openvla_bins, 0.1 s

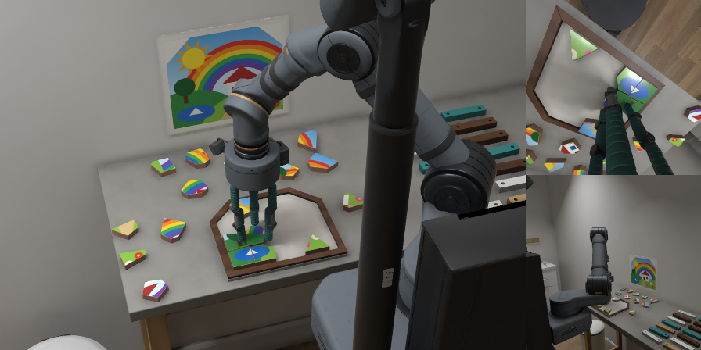R -15 105 1632, 2 77 64, 3 64 -77, 44. Base. Camera 1947, -2 -76 -64

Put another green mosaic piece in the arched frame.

128 128 128 128 128 128 118 128 128 128
